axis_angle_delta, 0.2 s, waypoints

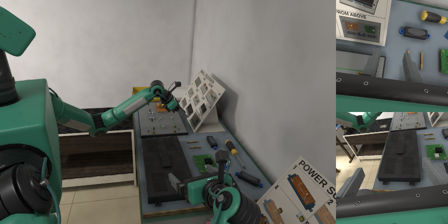R 484 -207 244, 8 94 -34, 100 -9 -1, 110. L 745 288 150, 67 -20 -71, -28 -96 1, 42. Base. Camera 202 -616 684, 40 80 -45, 90 -43 3

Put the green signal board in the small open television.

right position: 0.0 0.0 0.0; rotation: 0.02 -0.99 -0.17 0.1
left position: -0.1 -6.7 -0.4; rotation: -0.68 0.22 -0.70 0.2
base: 0.0 0.0 0.0
